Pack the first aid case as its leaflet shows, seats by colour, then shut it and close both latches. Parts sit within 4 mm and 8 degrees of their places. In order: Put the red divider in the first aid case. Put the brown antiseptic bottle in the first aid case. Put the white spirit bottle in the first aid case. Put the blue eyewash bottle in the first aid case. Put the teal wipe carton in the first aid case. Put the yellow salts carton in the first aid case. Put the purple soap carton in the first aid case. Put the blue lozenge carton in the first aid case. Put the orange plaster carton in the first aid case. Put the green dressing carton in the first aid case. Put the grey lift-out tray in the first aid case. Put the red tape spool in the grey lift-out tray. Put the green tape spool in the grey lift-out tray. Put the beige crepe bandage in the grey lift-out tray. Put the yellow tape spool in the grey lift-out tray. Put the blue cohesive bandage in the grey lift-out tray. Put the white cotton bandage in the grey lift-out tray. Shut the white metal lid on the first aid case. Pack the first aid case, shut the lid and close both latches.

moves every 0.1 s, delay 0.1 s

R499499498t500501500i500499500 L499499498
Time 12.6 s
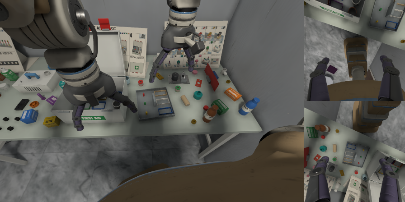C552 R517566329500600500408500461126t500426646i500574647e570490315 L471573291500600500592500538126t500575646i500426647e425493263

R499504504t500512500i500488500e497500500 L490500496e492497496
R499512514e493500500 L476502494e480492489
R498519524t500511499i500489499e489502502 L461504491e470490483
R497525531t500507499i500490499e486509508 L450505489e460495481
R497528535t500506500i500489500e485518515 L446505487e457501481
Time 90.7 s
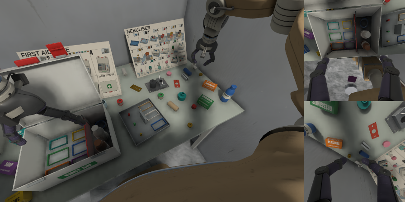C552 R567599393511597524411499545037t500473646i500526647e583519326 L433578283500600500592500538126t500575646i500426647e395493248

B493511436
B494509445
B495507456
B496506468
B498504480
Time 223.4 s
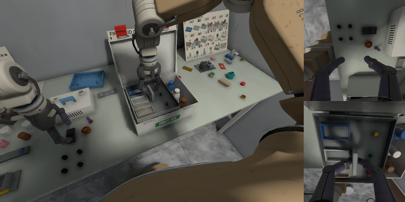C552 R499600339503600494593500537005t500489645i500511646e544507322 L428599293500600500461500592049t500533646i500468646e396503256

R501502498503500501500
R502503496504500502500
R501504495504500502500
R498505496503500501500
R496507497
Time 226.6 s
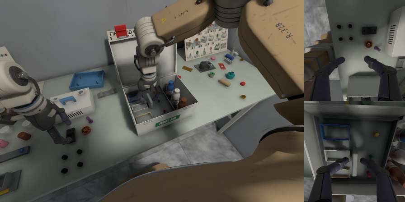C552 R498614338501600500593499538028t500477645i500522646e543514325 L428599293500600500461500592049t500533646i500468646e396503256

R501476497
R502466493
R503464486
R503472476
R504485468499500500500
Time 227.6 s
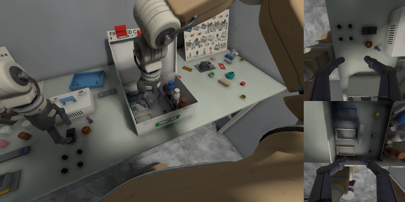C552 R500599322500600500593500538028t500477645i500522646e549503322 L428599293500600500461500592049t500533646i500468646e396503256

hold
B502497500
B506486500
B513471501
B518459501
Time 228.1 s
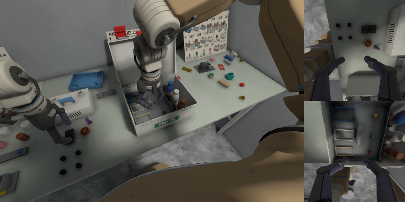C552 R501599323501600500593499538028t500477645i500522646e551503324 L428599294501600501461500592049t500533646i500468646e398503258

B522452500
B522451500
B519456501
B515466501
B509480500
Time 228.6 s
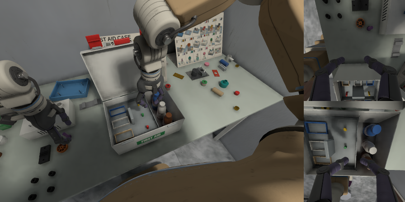C553 R499599322500600500593500538028t500477645i500522646e548503321 L427599292500600500461500592049t500533646i500468646e395503255

R497498496500500500500
hold
hold
hold
hold
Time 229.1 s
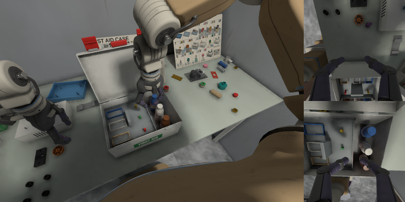C552 R500599322500600500593500538028t500477645i500522646e549503322 L428599293500600500461500592049t500533646i500468646e397503256

R508499506500507501500t500488500i500512500 L501499500
R514498511500515502500
R518497513500518502500
R519498513500518502500t500497500
R519498514500519503500
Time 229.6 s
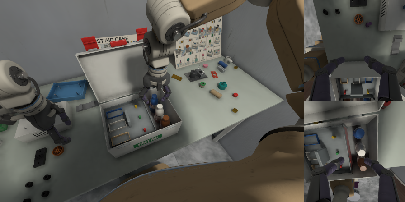C552 R506599328497600500599503515051t500466645i500533646e558504324 L428599293500600500461500592049t500533646i500468646e396503256

R518498515499519503500
R518498514499518502500
R517498514499517502500
R518498514499518502500
R518498514499518502500
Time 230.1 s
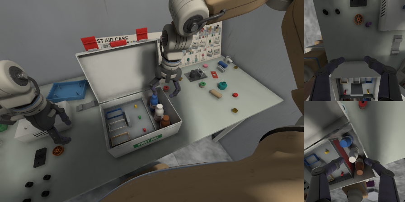C552 R515598336492600500598508481051t500466645i500534646e570507326 L428599293500600500461500592049t500533646i500468646e396503256

R518498514499518502500
R517498514499518502500
R517498514499518502500
R517498514498518502500
R516498515498518502500e513503498
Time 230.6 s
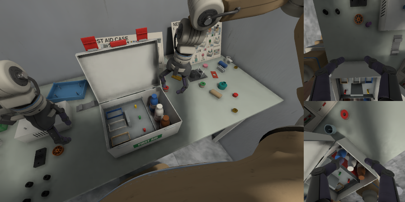C552 R524598344488599500586511449051t500466645i500534646e581510325 L428599293500600500461500592049t500533646i500468646e396503256

R514498516498518502500
R511497517498518502500
R509497518498518502500
R507498520498518503500
R504498521498518503500
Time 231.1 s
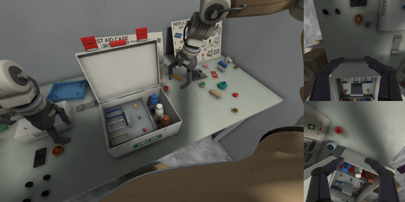C552 R530597355483599500564511424051t500466645i500534646e585512325 L428599293500600500461500592049t500533646i500468646e396503256

R500498521497518502500
R497498521497517502500
R495499520497518502500
R494499520498518502500
R493499520497518503500
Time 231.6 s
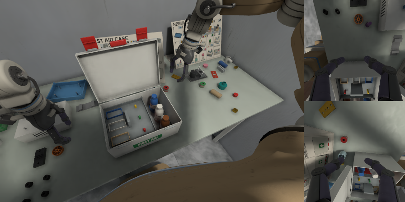C552 R528597366479598500535507407051t500466645i500534646e580515327 L428599293500600500461500592049t500533646i500468646e396503256

R493499520497518503500
R493502519497517502500
R493506519497517502500
R494513517497516502500
R495520515497514502500
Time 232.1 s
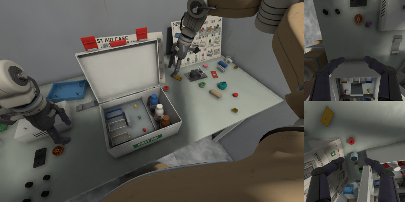C552 R525601378475597500504501400051t500466645i500534646e571521330 L428599293500600500461500592049t500533646i500468646e396503256

R497533509499508501500
R498545504
R500549501
R500542499
R500525498
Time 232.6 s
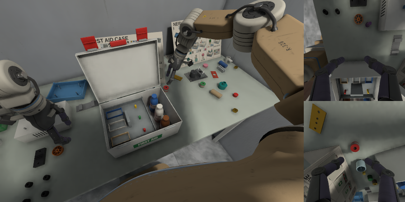C552 R524622381474597500497499400051t500466645i500534646e566535333 L428599293500600500461500592049t500533646i500468646e396503255

hold
hold
hold
hold
R499508497
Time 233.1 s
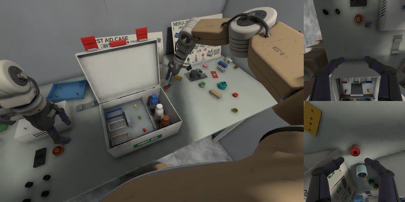C552 R524625381474597501497500400051t500466645i500534646e566536333 L428599293500600500461500592049t500533646i500468646e396503255

R498518497
R498521498
R499520498
R500517497
R500513497
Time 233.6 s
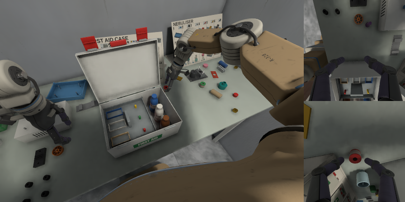C552 R523635381474597500497500400051t500466645i500534646e563544332 L428599293500600500461500592049t500533646i500468646e396503255

R500506498
hold
hold
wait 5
Rt500511500i500488500
R500498497
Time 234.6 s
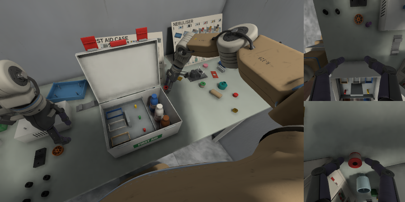C552 R523637381474597501497500400047t500468646i500532646e562545332 L428599293500600500461500592049t500533646i500468646e396503255

Rt500511500i500488500
Rt500501500i500498499
Rt500505499i500492498
Rt500510497i500485495
Rt500513496i500481494
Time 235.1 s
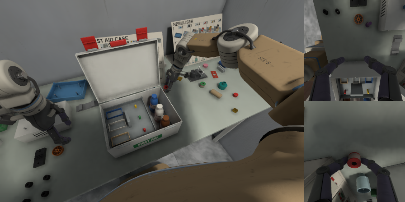C552 R523637381474597501497500400027t500477646i500522646e562545332 L428599293500600500461500592049t500533646i500468646e396503255

Ri500483494
Rt500513496i500482494
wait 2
R500483498
R500467498
R500458498501496500500
R500458497501492498500
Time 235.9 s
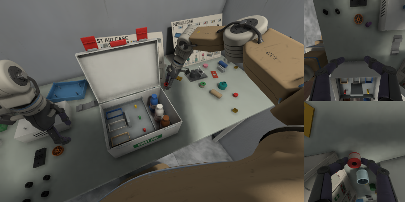C552 R523627381474597501499501400027t500478646i500522646e565538333 L428599293500600500461500592049t500533646i500468646e396503255

R500462497502487497500
R500466498502484497500
R500467498502482497500
R499468497502481496500
R499468495502481496500
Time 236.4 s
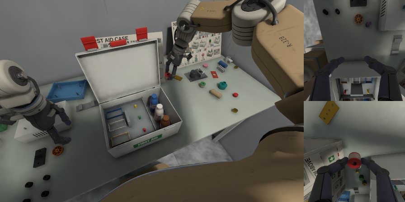C552 R523609381480598499528504404027t500478646i500522646e561525331 L428599293500600500461500592049t500533646i500468646e396503255

R500470492502482497500e485487496
R500472486501482497500e493485496
R500477479501482497500
R500484473501482497500
R500490470501481497500
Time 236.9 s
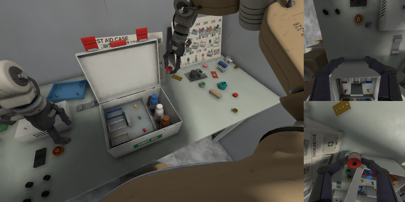C552 R523596373486599496558505419027t500478646i500522646e563515329 L428599293500600500461500592049t500533646i500468646e396503256

R500495469500482497500
R500497468500482497500
R499498467499481498500
R500499467499481498500
R500499468499481498500
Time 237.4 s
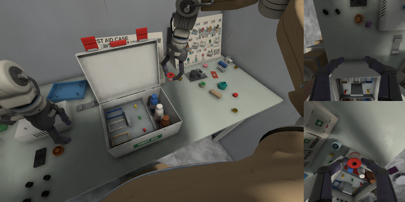C552 R523595357492599493583503444027t500478646i500522646e569510327 L428599293500600500461500592049t500533646i500468646e396503256

R500499469499482498500
R499498468499482498500
R499498468498482498500
R499499468498481498500
R497499469498481499500
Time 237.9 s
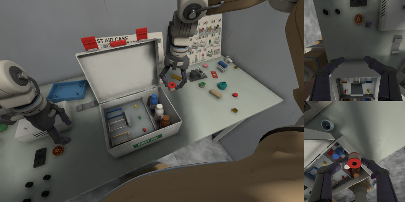C552 R523595341499600490597499474027t500478646i500522646e571507325 L428599293500600500461500592049t500533646i500468646e396503256

R495499469498482499500
R492499470498482498500
R488498472497482499500
R485498473497482499500e479494497
R482499475497482499500
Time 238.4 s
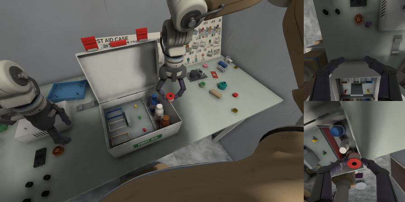C552 R518595326505599487600496508027t500478645i500522646e564504324 L428599293500600500461500592049t500533646i500468646e396503256

R480499476497482499500
R477499478497482500500
R476499479496482500500
R476499480496482500500
R477499480496482500500
